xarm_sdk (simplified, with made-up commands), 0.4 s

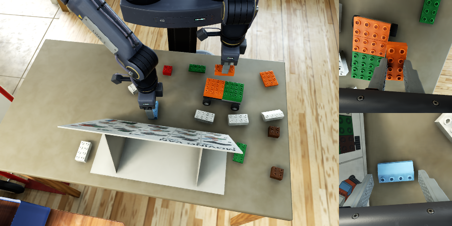R 480 -118 46, 0 0 -100, -100 3 0, 72. L 376 131 110, 0 0 -100, -99 12 0, 25. Base. Camera 895 -20 773, -47 -5 -88, 0 100 -5
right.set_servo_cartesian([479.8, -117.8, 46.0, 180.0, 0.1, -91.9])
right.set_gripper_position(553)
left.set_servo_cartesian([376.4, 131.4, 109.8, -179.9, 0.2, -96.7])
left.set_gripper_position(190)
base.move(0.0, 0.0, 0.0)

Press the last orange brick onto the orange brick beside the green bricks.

right.set_servo_cartesian([479.8, -117.6, 46.1, 180.0, 0.1, -91.9])
left.set_servo_cartesian([394.1, 124.1, 113.8, -180.0, 0.1, -62.9])
left.set_gripper_position(105)
base.move(0.1, 0.1, 0.0)
